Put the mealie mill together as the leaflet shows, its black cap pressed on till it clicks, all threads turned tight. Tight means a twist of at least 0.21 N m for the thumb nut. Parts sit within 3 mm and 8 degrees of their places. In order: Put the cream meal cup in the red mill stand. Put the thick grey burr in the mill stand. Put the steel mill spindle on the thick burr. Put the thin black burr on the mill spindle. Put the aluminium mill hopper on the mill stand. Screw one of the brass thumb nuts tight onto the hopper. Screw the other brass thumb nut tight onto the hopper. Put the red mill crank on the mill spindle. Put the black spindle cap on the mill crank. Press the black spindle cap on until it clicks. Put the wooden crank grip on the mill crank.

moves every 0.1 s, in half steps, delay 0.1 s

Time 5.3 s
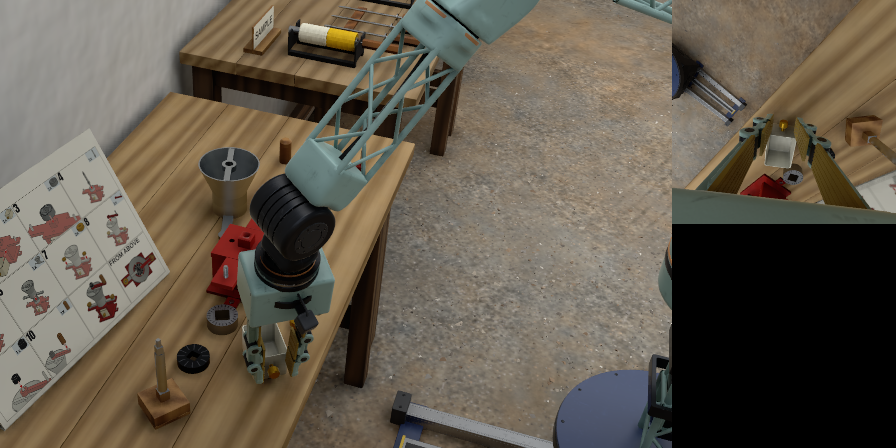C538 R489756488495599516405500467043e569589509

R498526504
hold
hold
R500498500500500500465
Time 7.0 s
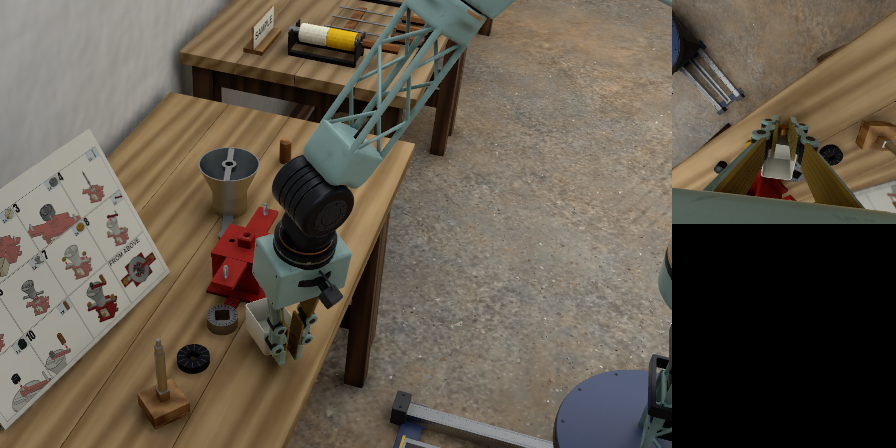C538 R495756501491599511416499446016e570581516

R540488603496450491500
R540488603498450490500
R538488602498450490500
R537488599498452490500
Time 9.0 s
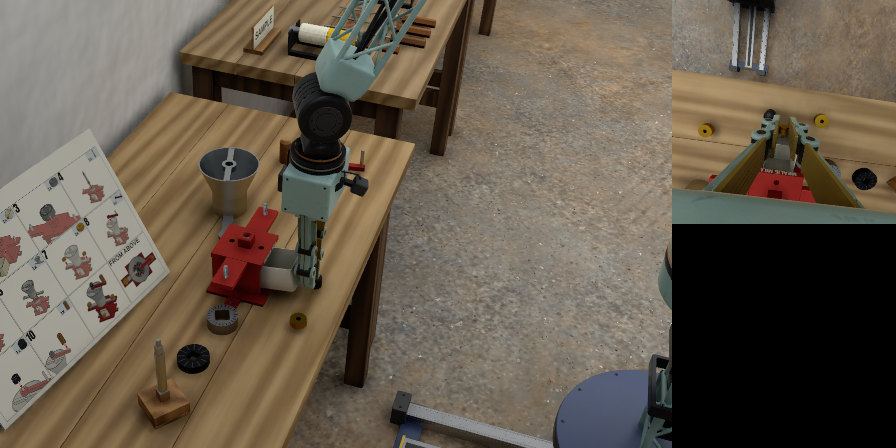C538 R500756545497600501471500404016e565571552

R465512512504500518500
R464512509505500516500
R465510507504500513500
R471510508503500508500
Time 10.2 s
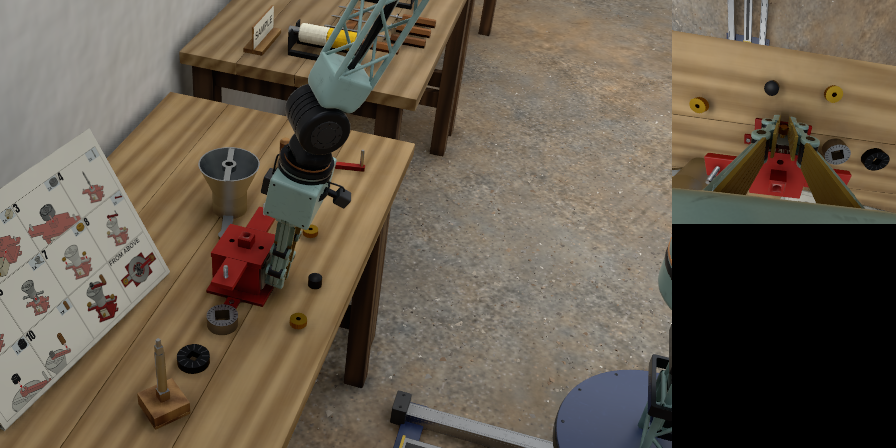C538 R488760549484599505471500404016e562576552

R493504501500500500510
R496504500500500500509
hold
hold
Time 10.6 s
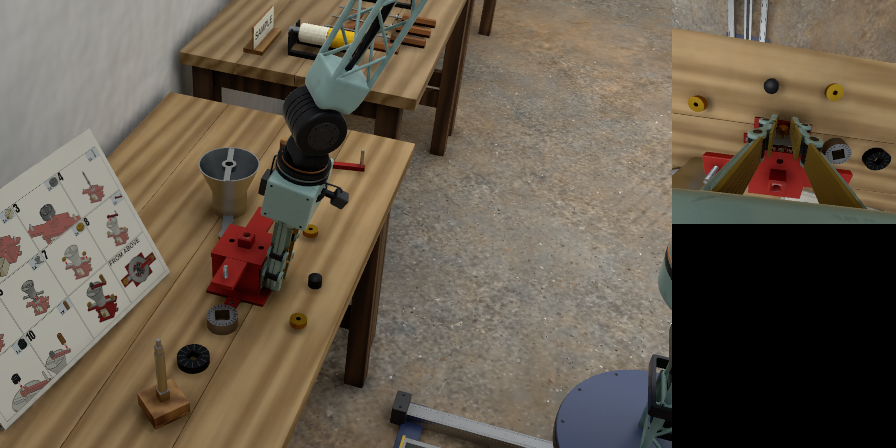C538 R487761549484599505471500404025e562577552

R500496500
R504478500
R510452498500500500505
R515424496
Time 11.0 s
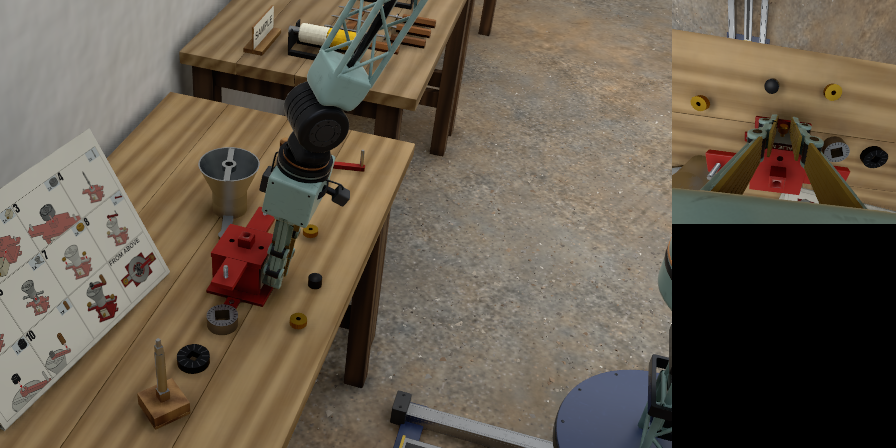C538 R487758549483598505471500404025e563576552

R515406492500502500515
R506404483499514497500
R491414473499530493515
R470440462496546489500
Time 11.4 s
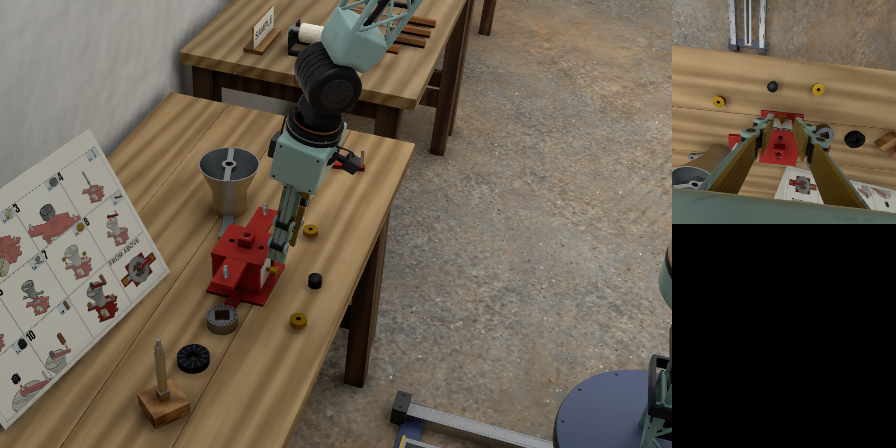C538 R490739546483598505465499406043e571562552

R454460457496558489520
R446478452494564490500
R446488448493564492512
R446494451492564494500
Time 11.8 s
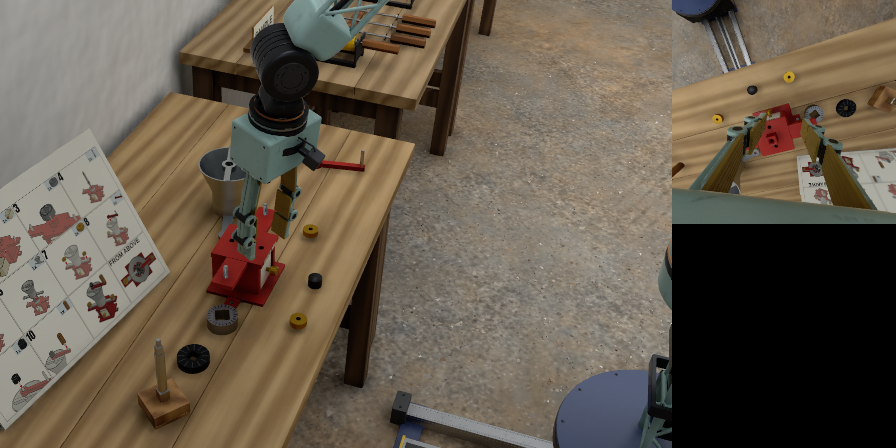C538 R480731537493600507430500429072e571564547

R446500451491564496500
R446510451490566497500
R449524454491562500500
R462558465493544501500
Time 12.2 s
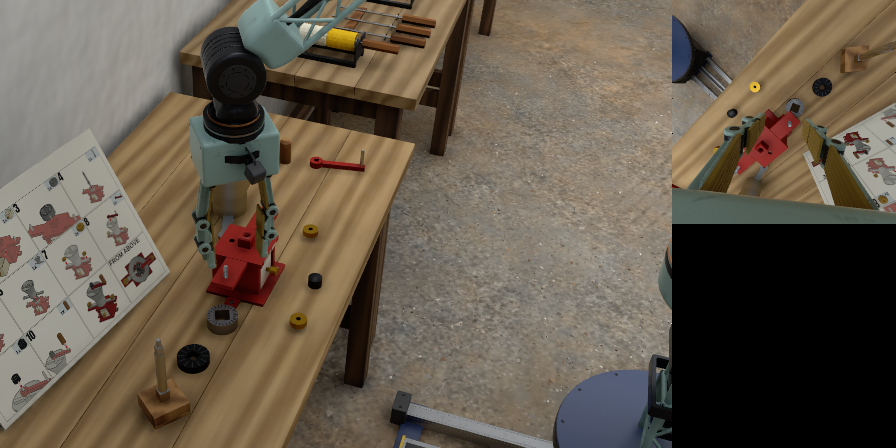C538 R469731527500600503405501469075e564576543

R477586479495526502503
R489590490495512502500
R496574496
R498548499
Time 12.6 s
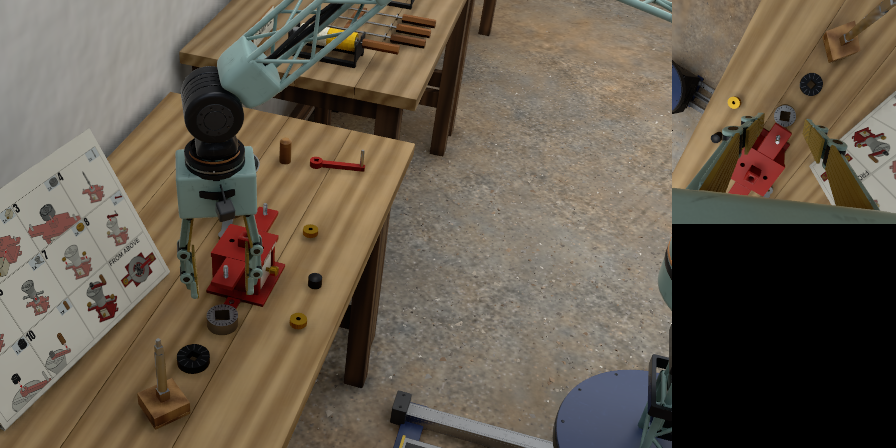C538 R465746524502600501401502486078e557591542

R501532498
R500514500
R500508500
R500506500
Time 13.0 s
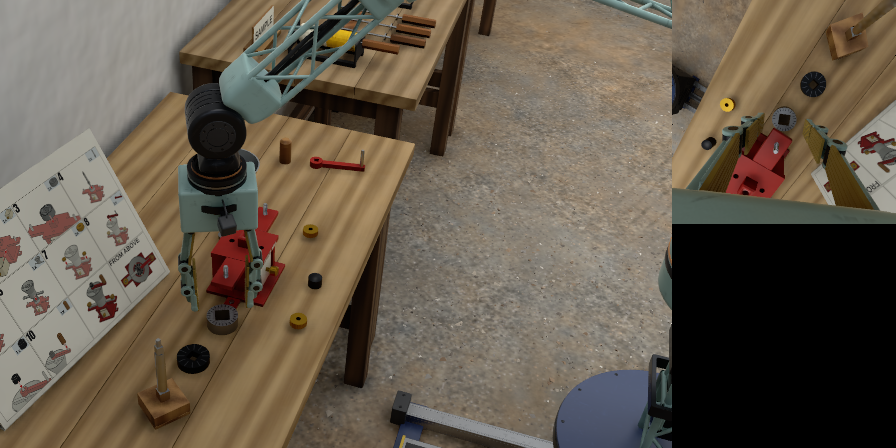C538 R465752524501600500401501485078e555595542

hold
hold
R500514500
R500528500
R500538500
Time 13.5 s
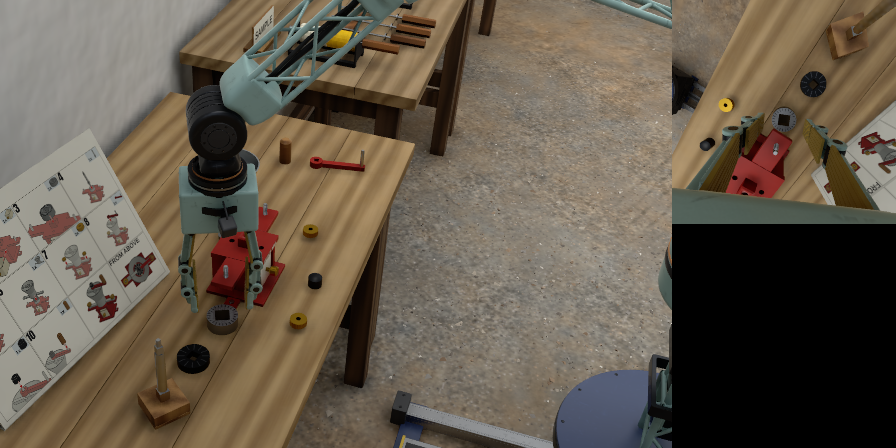C538 R465753523500600500401500485078e555596542

R500538500501500503500
R498532499
R500526500
hold
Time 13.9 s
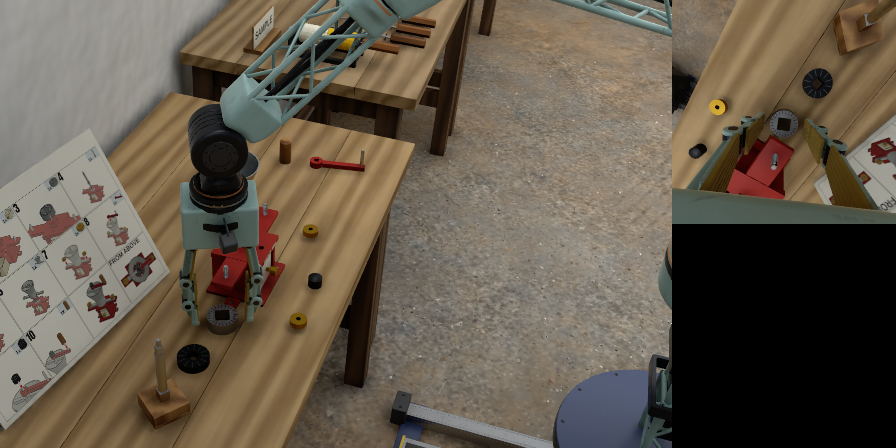C538 R465761523500600500401500485078e554601541

R500504500
hold
R500500500500500500465
hold
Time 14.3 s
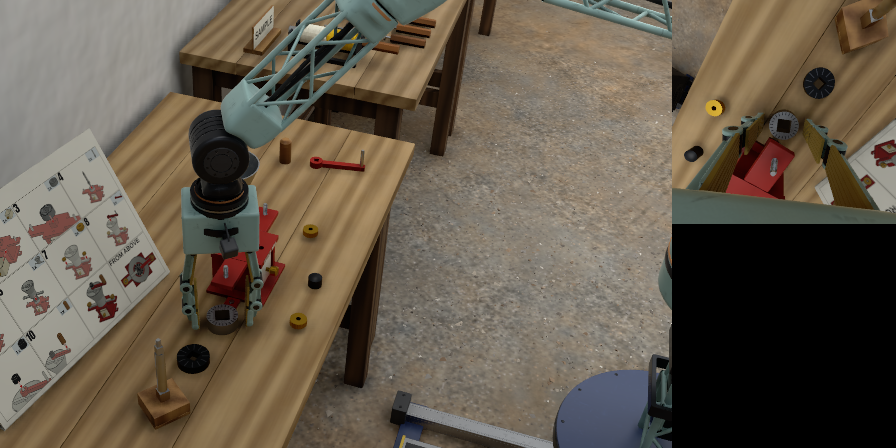C538 R465763523500600500401500485078e553602541

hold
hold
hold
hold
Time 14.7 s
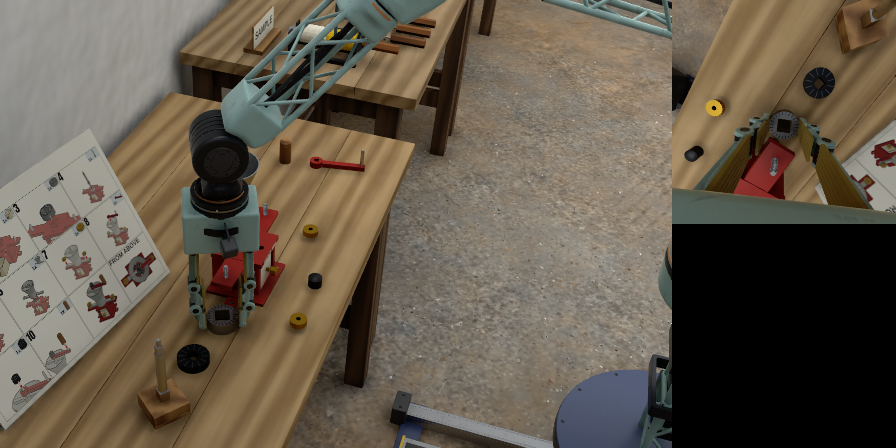C538 R465763524500600500401500485053e553602541

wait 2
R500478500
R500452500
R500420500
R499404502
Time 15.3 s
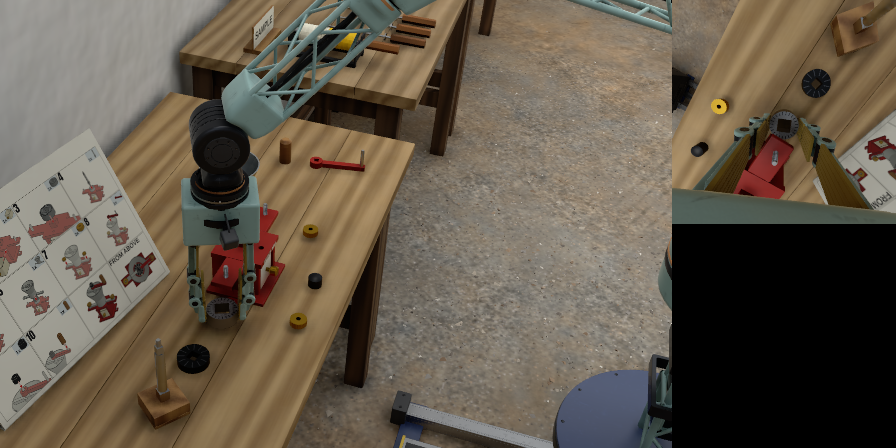C538 R465757524499600500401499485054e554599541

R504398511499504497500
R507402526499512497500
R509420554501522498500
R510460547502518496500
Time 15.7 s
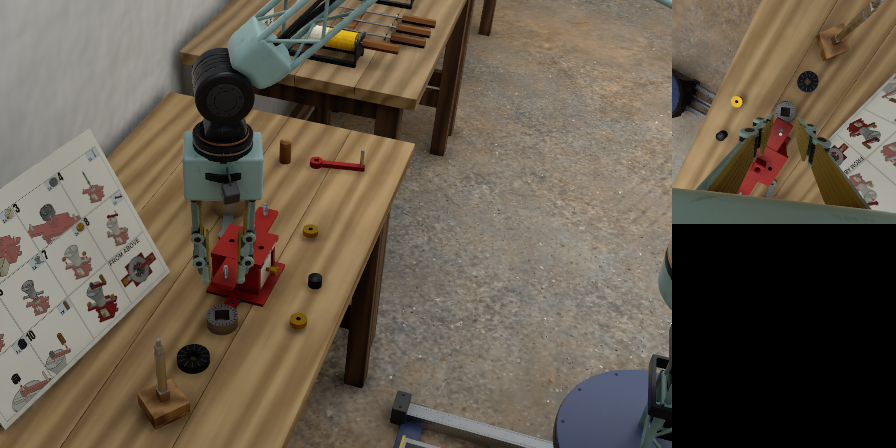C538 R466736527498600499400498491043e560584544

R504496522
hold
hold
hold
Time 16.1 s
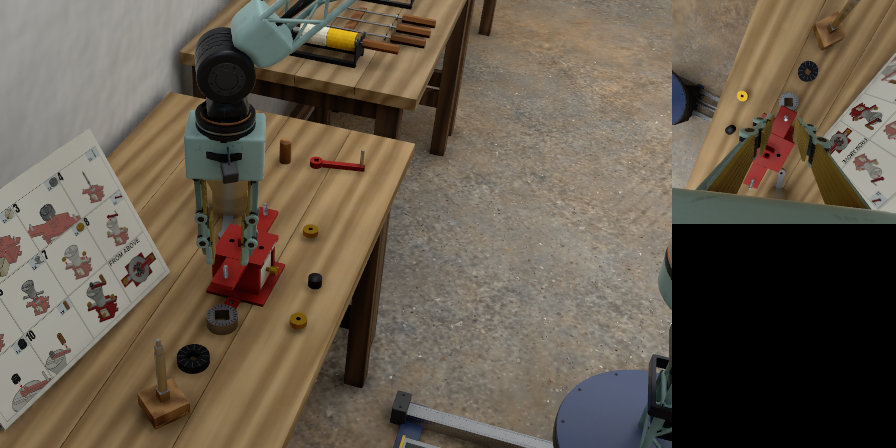C538 R467734532500600500400500497043e561580547

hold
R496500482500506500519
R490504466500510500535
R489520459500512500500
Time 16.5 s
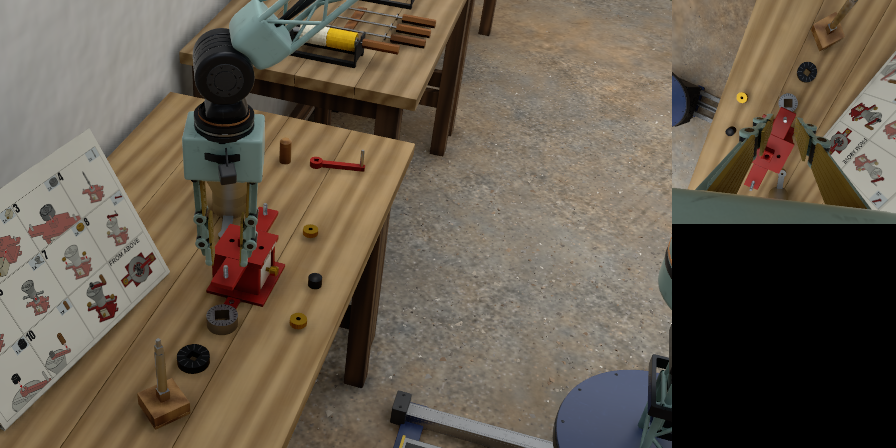C538 R467734531500600500400500499043e561581547

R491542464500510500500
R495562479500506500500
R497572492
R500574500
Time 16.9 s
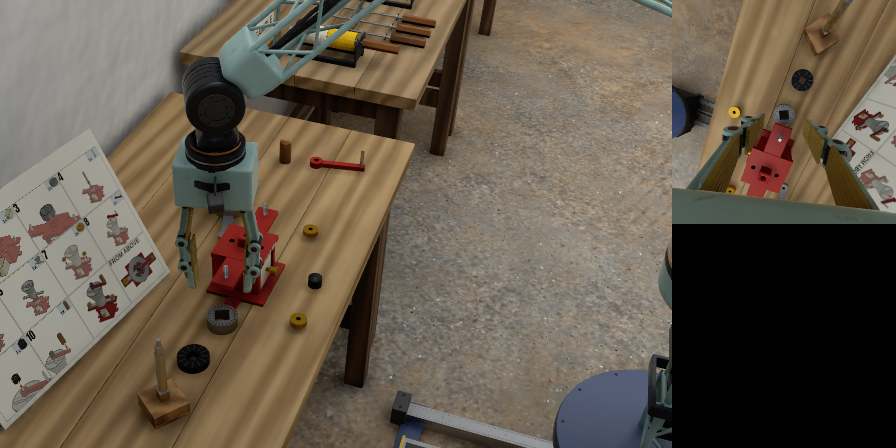C538 R465743523501600500400501506078e558588542

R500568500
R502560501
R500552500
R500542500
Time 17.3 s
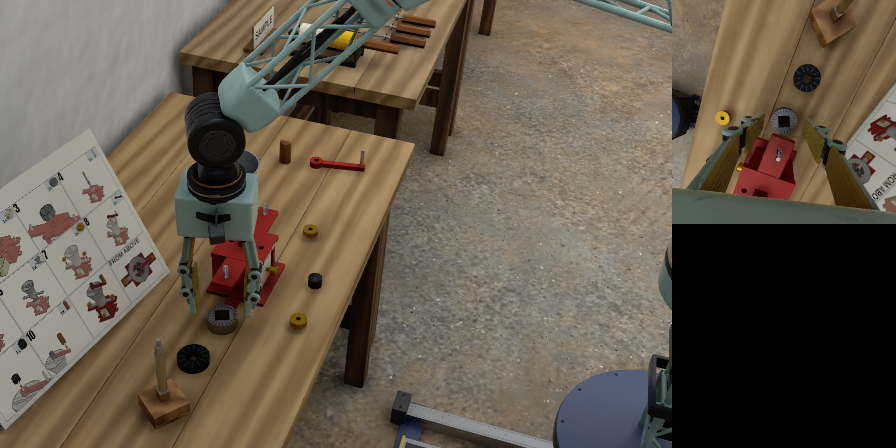C538 R465757524501600500400501506078e555598541

R500532500
R500518500
R500508500
hold
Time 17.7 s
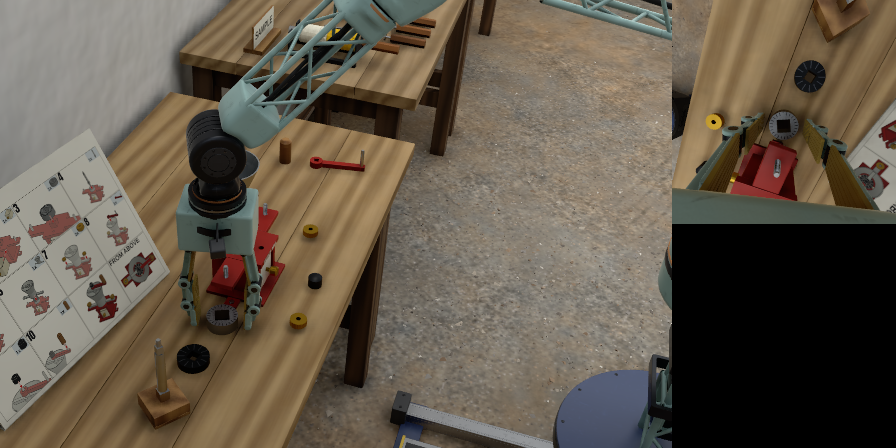C538 R464763523501600500400501506078e553603541

R500498500500500500465
hold
hold
hold
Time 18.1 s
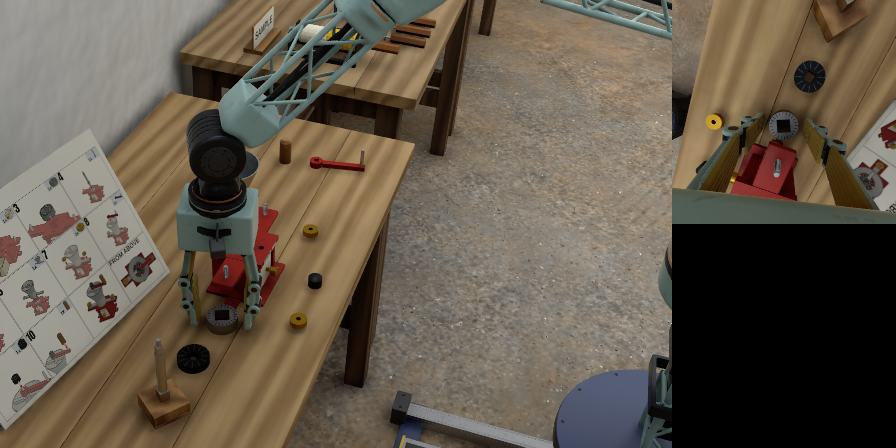C538 R465763524501600500400501506074e553603541

hold
hold
hold
hold
R497482487
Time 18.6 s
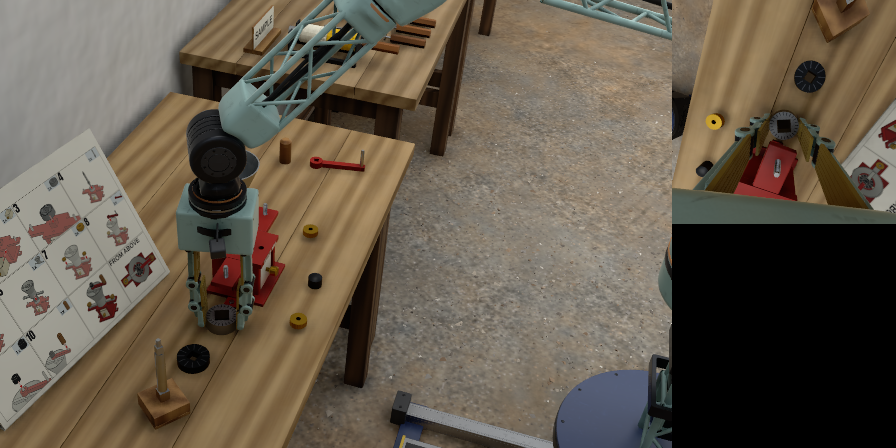C538 R465763523501600500400501506053e553603541

R492462471
R488440458502502501500
R488428458
R491410473500506500500
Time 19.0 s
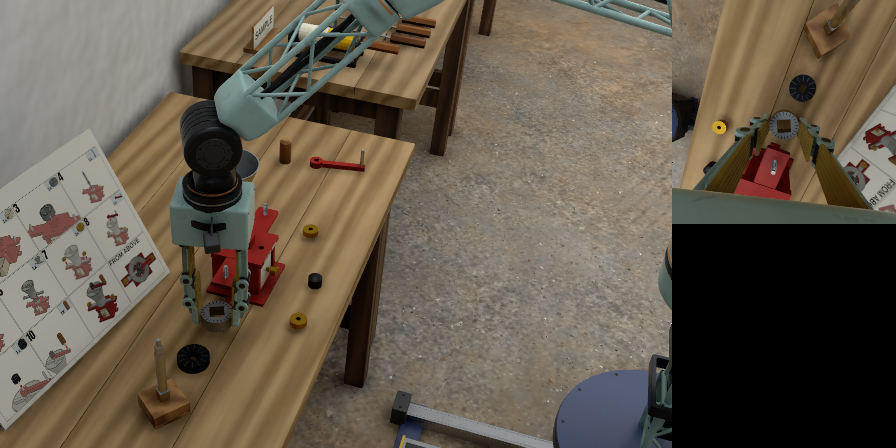C538 R463755517500600500400500507053e554600538

R498392495498508499500
R507398526498514499500
R513418554498522499500
R520452584498526499500
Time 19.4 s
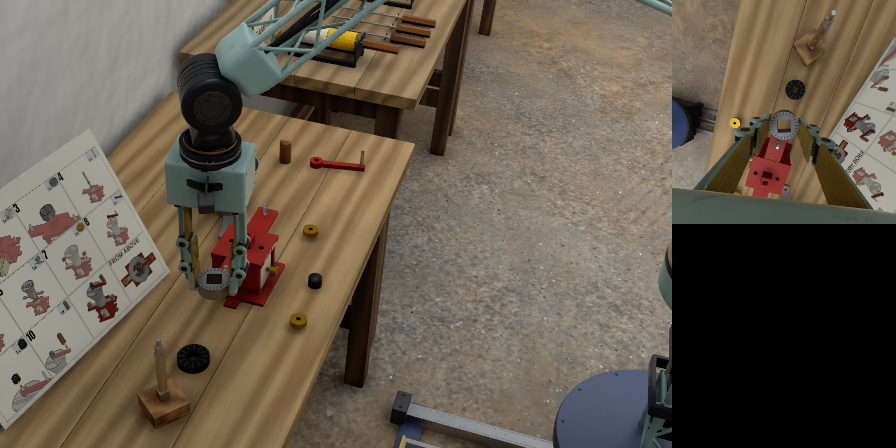C538 R463734518499600500401499515053e559587538

R527482603499530497500
R531500612499530497500
R529500611501530498500
R526500596504526497500
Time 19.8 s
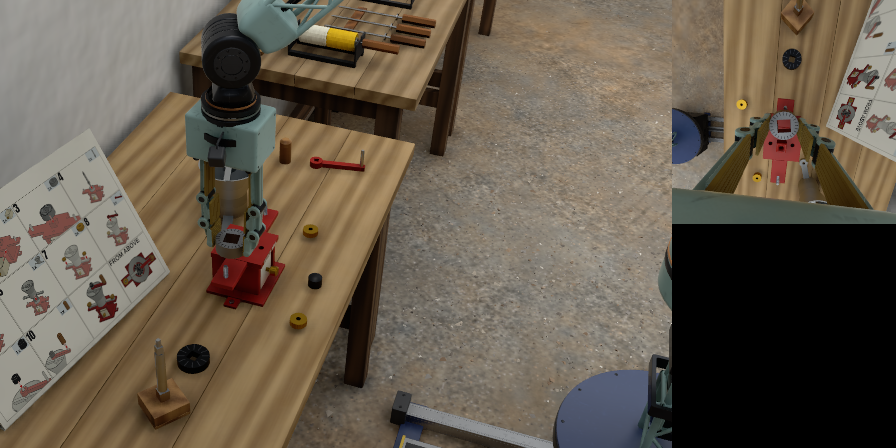C538 R469731540499600499407500535053e563576551

R519504574504520497500
R512514544504512497500
R505518521503506499500
R501514503
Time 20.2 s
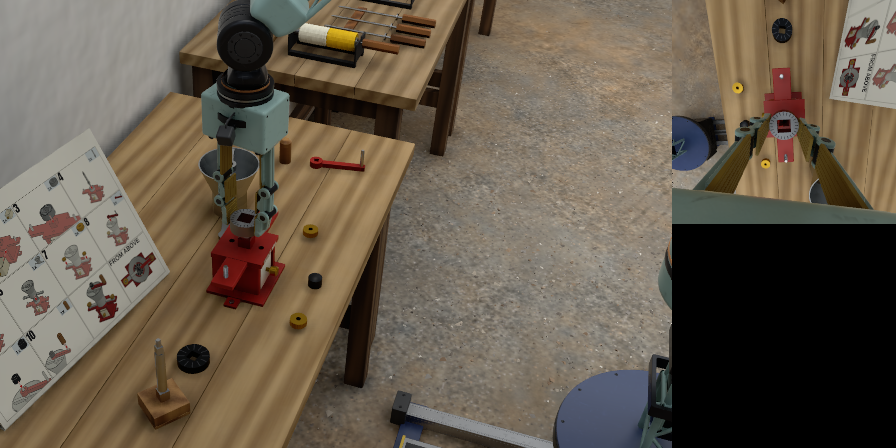C538 R473733553500600499412500547053e564573560

R501508498
hold
R500500500
hold
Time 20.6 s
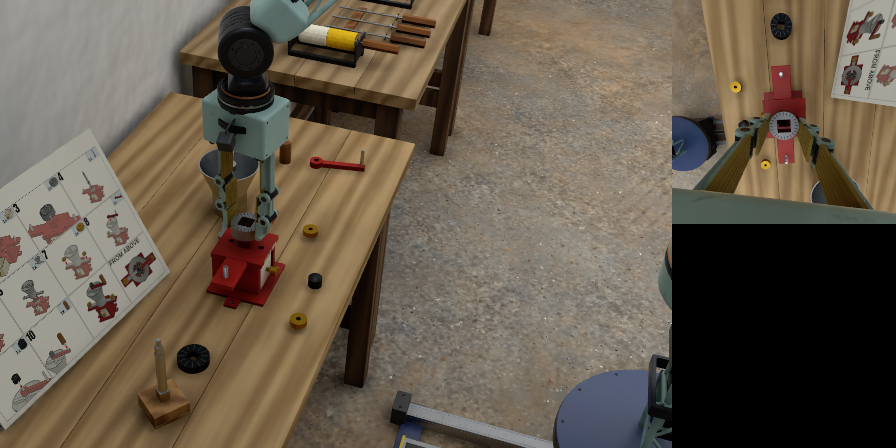C538 R473735553500600500412500548053e563574560

hold
hold
R500502500
R500506500
R500508500
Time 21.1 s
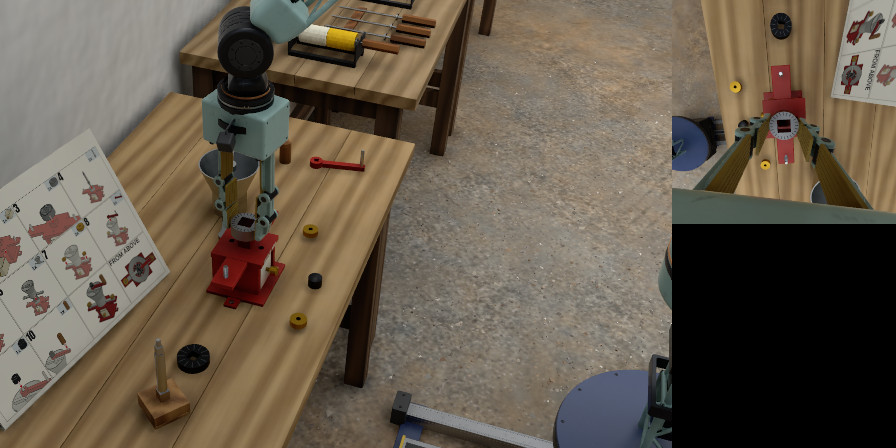C538 R473735553500600500412500548053e563574560

R500508500
R500508500
R500508500
R500508500
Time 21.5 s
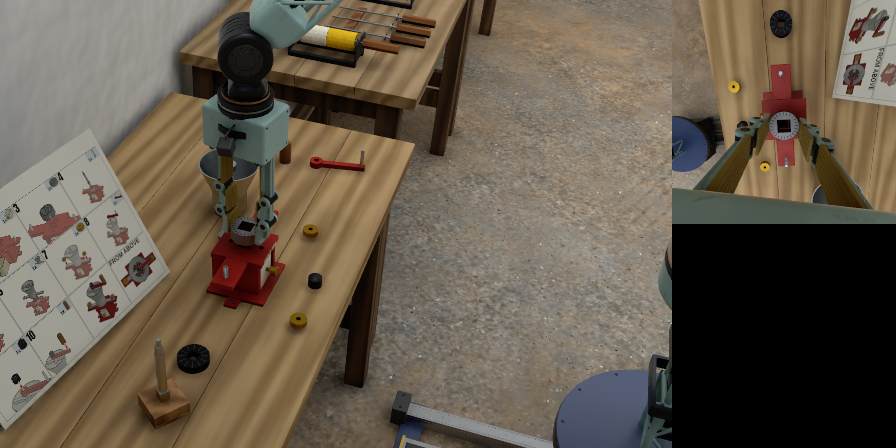C538 R473737553500600500412500548053e562576560

R500508500
R500508500
R500508500
R500508500
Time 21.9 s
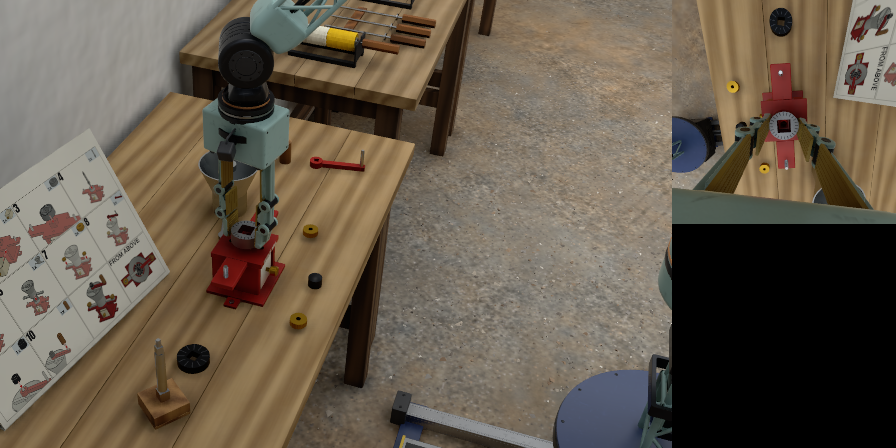C538 R473739553500600500412500548053e561577560

R500510500
R500508500
R500508500
R500504500
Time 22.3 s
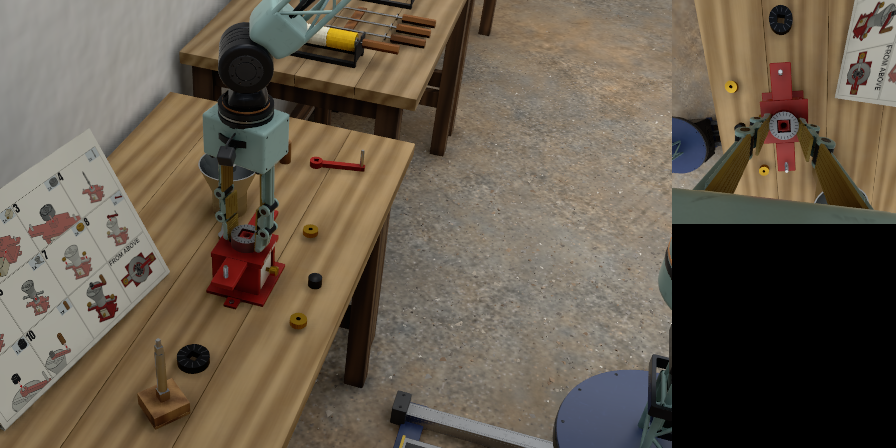C538 R473742553500600500412500548053e561578560

R500498500
hold
hold
hold
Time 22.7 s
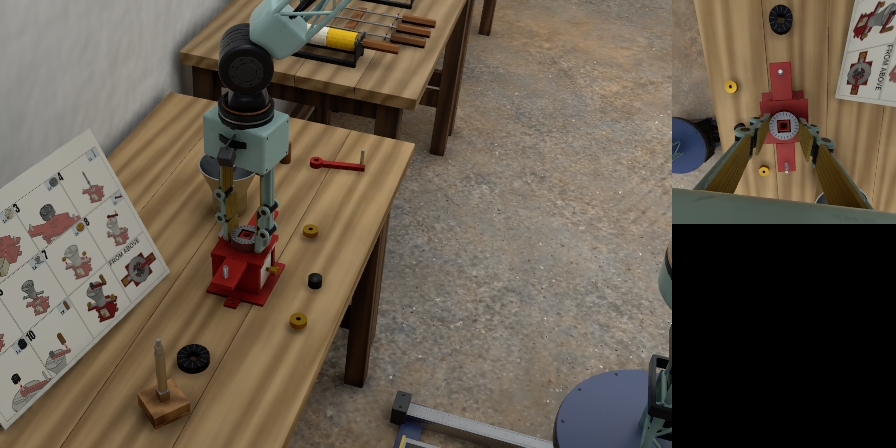C538 R473742553500600500412500548053e561578560

hold
hold
R500500500500500500513
hold
hold
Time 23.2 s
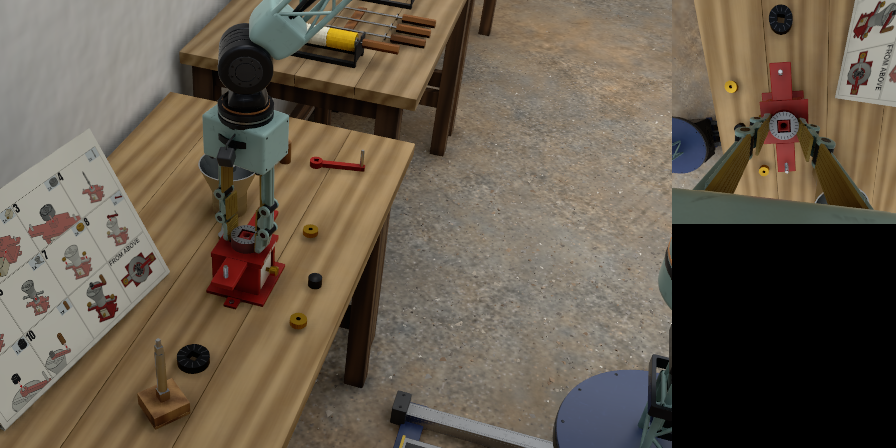C538 R473742553500600500412500548055e561578560

hold
R500498500500500500505
R500482500
R501462498
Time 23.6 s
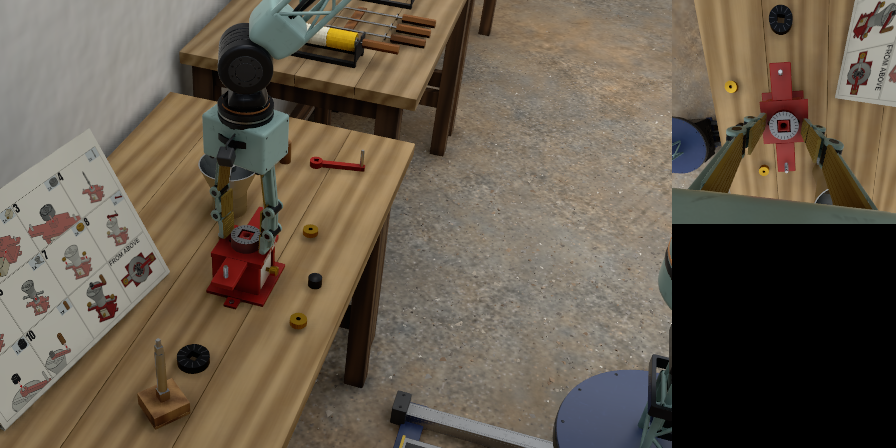C538 R473741553500600500412500548071e561578560

R494450477
R484452447500500500496
R473464419
R470478409501500498492
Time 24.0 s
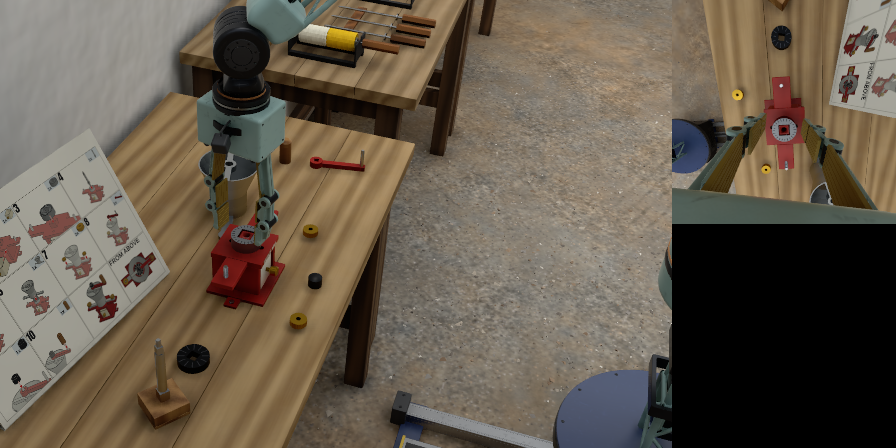C538 R471732546500600500412500548071e563574557

R469490402
R468492399500500500496
R468490399
R468490399499500502495
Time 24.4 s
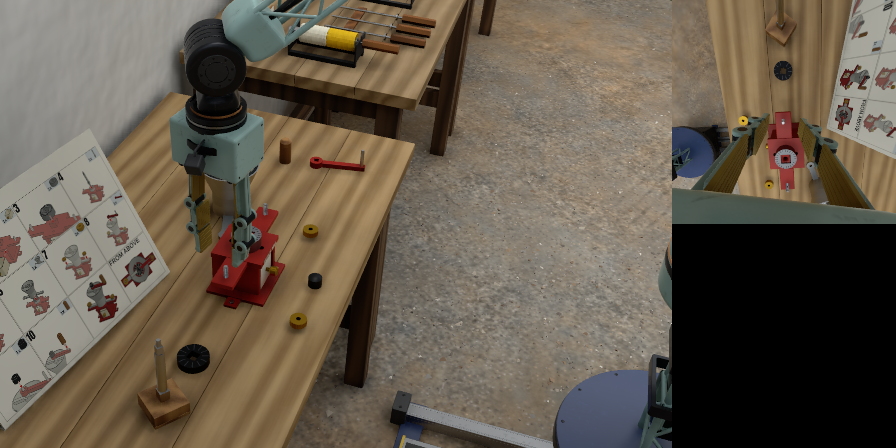C538 R464728526501600501412500548059e561580545

R469490402
R467490401497500501496
R468490399
R467492401498500504496
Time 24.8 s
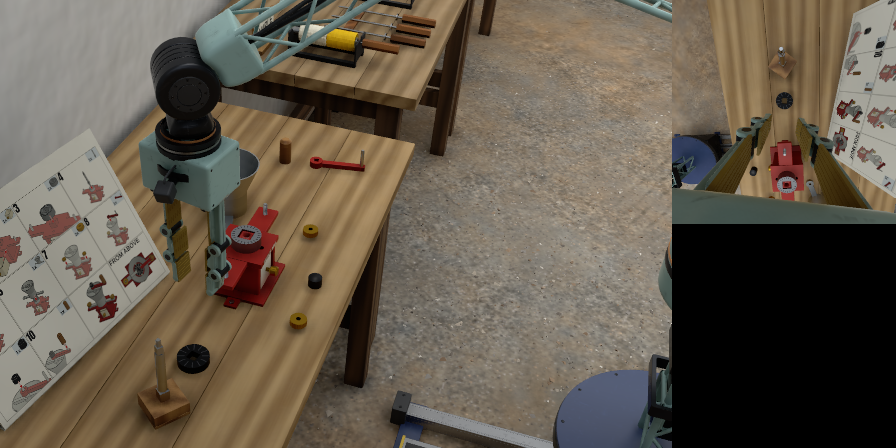C538 R457726505501600501412501548050e559590533

R467492401
R468492403
R473494419
R480494436497498501500
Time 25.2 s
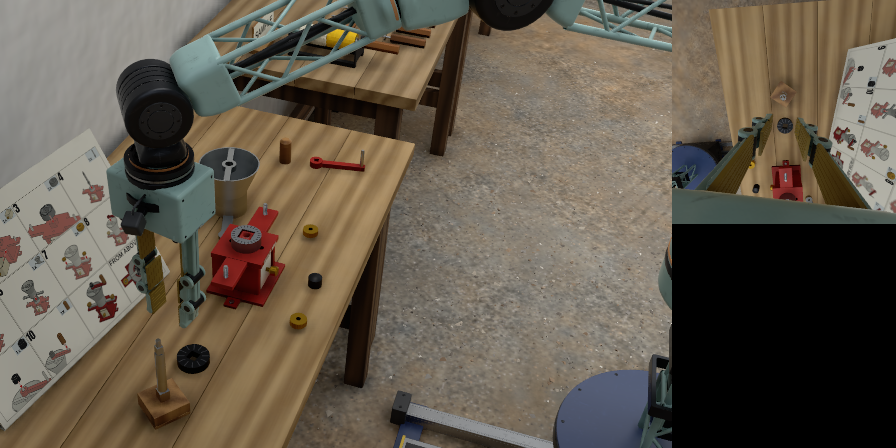C538 R450723484501600501412500548046e557605522

R485496459
R488502474497500501497
R493502487
R496500491
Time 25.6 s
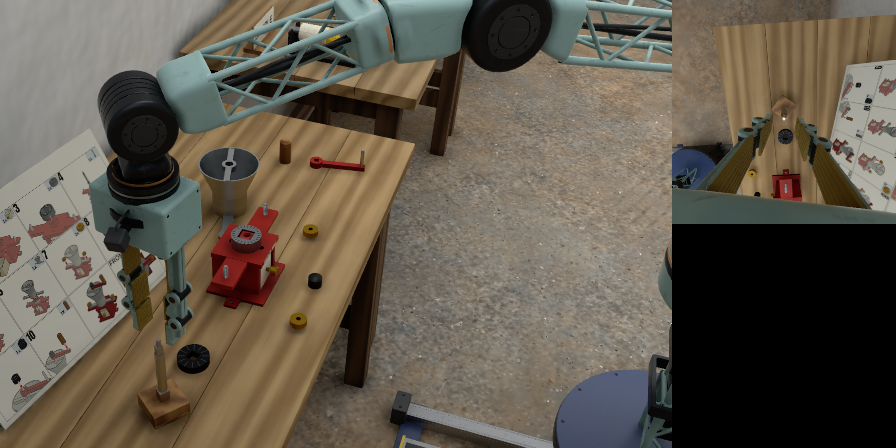C538 R447723476501600501412500547046e556617516

hold
hold
hold
hold
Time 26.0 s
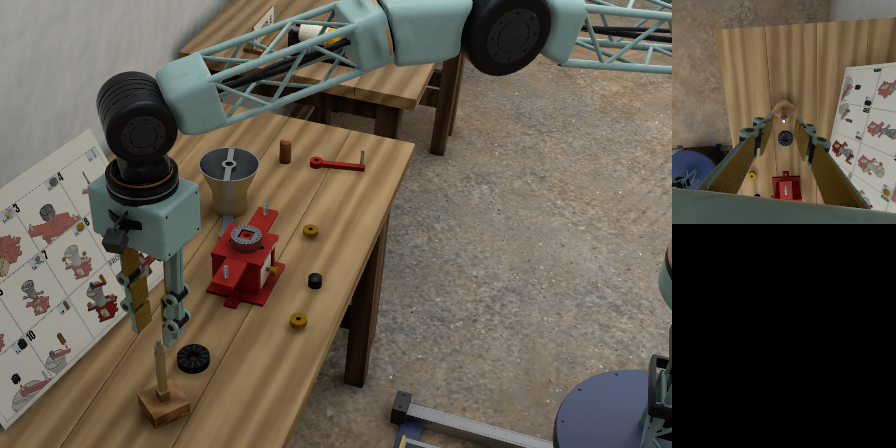C538 R447723475500600500412500547043e556618516

hold
R500516500
R498532499
R498544499
R500544500
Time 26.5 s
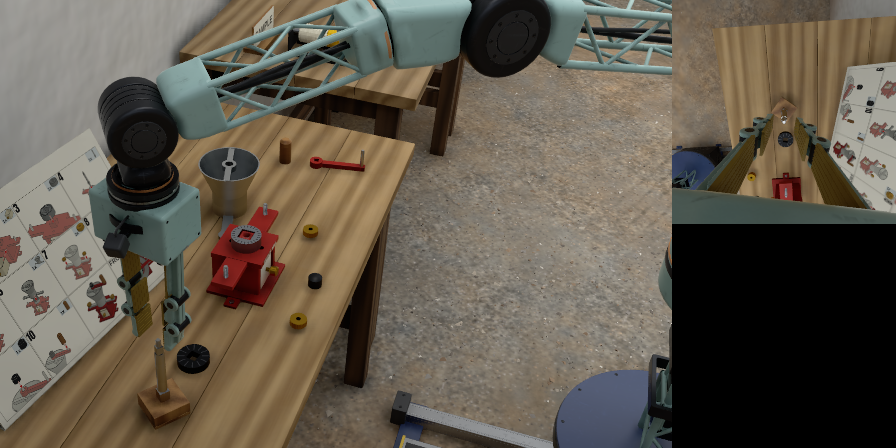C538 R447726475500600500412500547043e555620516

R500544500
R500544500
R500538500
R500528500
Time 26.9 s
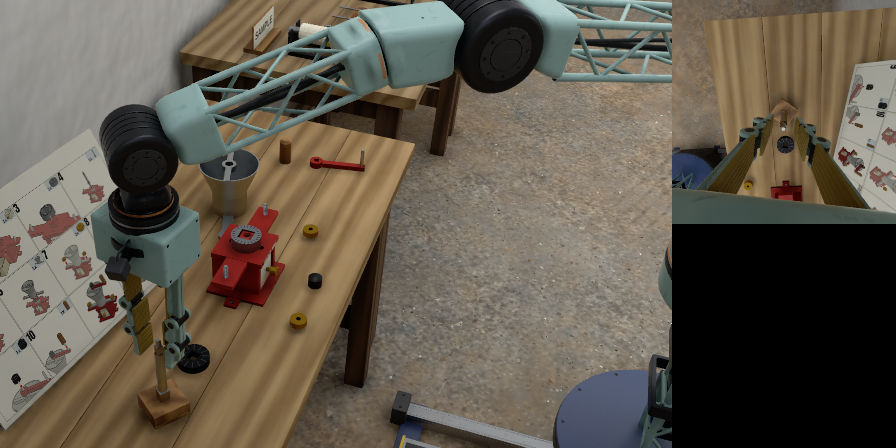C538 R447735475501600500412501547043e554625515

R500516500
R500506500
hold
R500500500500500500464
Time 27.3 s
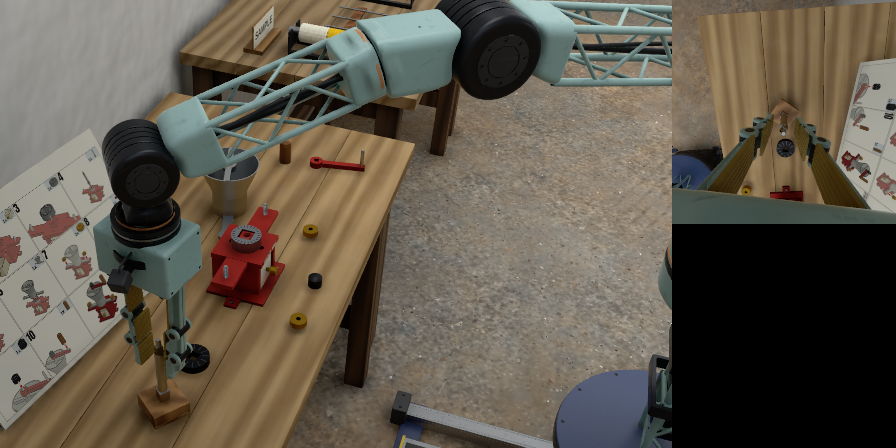C538 R447739476500600500412500547043e554627515

hold
hold
hold
hold
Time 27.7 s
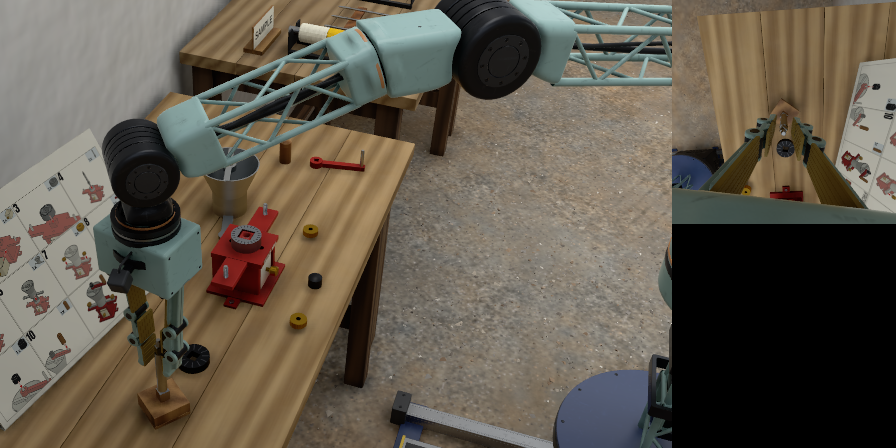C538 R447739476500600500412500547024e554627515

hold
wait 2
R500476500
R501452503
R509432527500494500500
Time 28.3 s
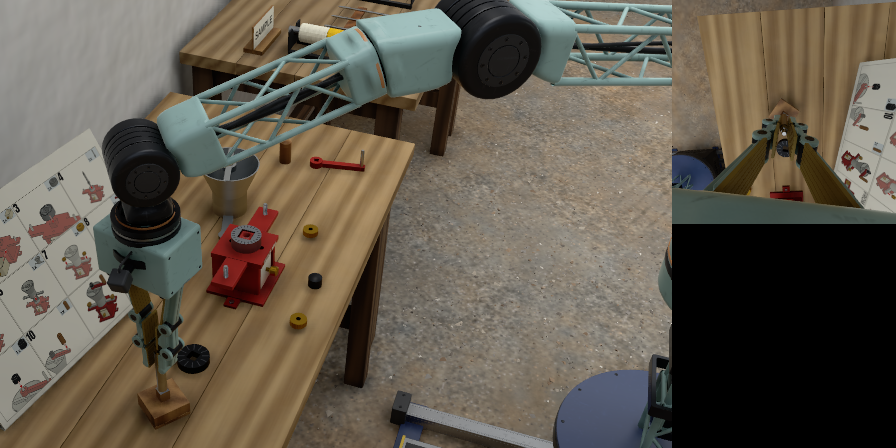C538 R447738475500600500412500547014e554626515

R517434555500486500500
R527440581498482499500
R530450596498478499500
R533462599501476498500
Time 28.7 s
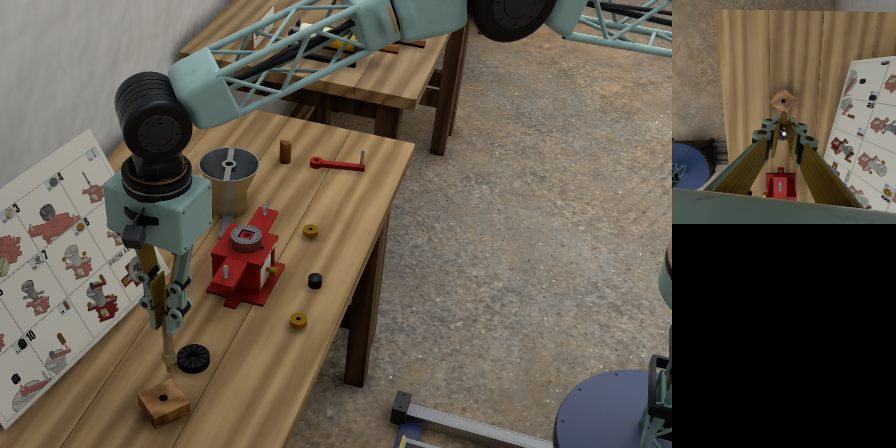C538 R450725485499600500408499540014e557605521

R532462601502476496500
R531460598504478496500
R530462600504478496500
R531464598504476497500
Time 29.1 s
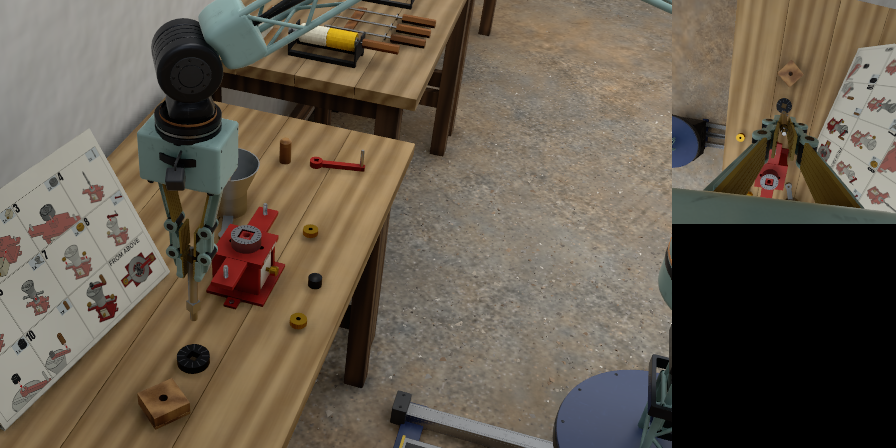C538 R457717506499600499403499523014e562584534

R530468600502476496500
R531474603502476496500
R531482603502476496500
R533488604502476496500
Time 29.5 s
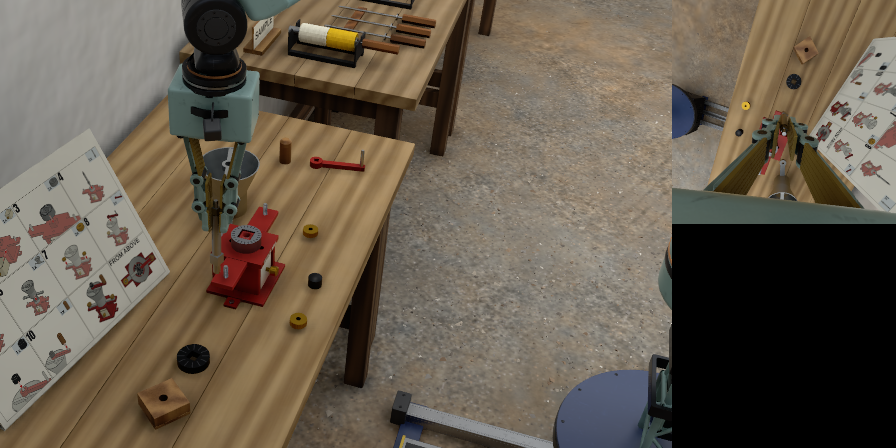C538 R464711527499600499400499506014e567570546

R532492601502476496500
R527496585503480499500
R520500566503486499500
R512506538504492497500
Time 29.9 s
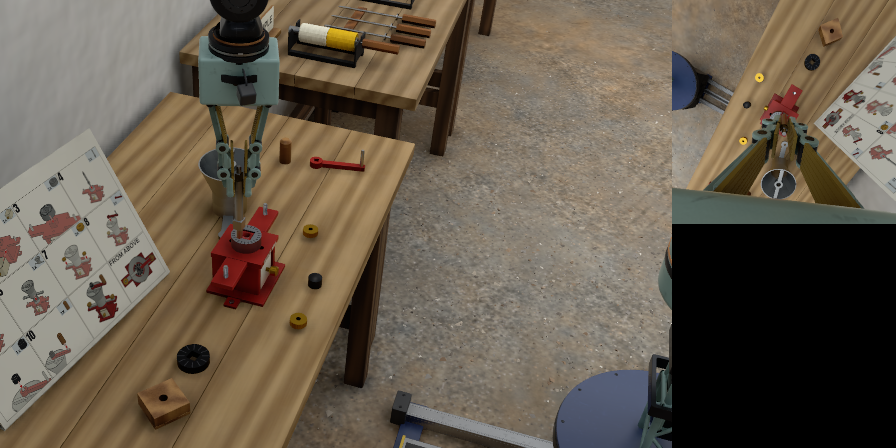C538 R471709548499600499401499489014e571561558

R504512520504496497500
R500516504
R500510500
hold
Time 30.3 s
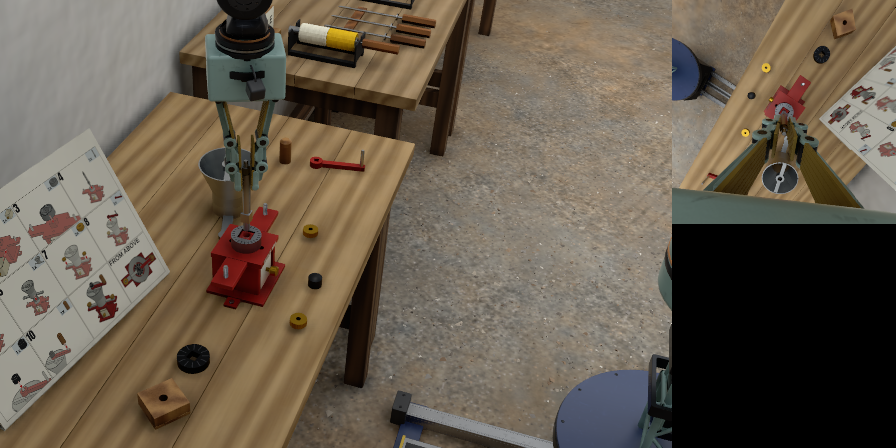C538 R473712553501600500401501485014e570562561

hold
hold
R500500500
R501506498500498500500
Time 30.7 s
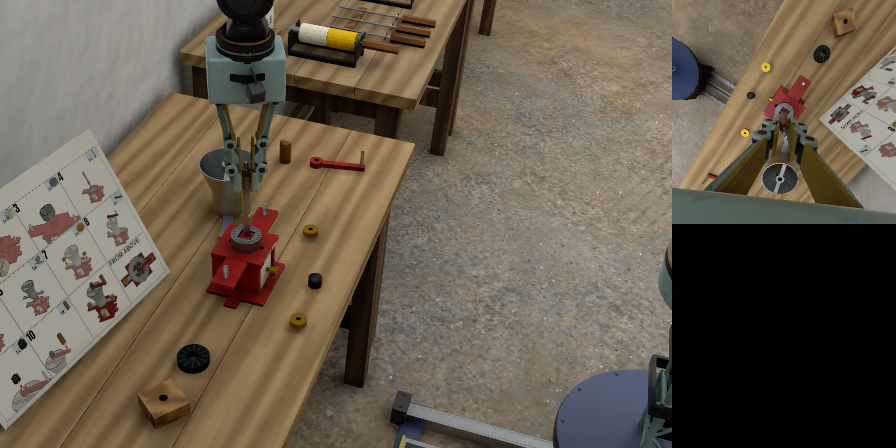C538 R473712553500600500401500485014e570562561

R501510498
R501512498
R500510500
R500510500
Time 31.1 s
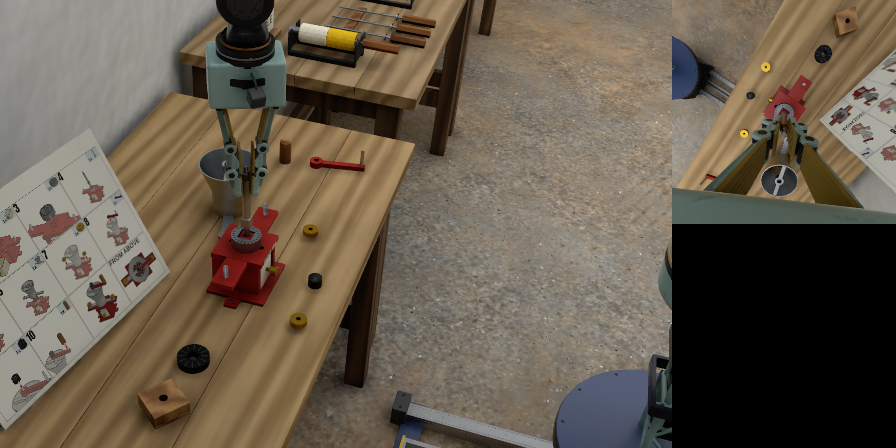C538 R473714553500600501401500484014e570563560

R500510500
R500510500
R500510500
R500512500
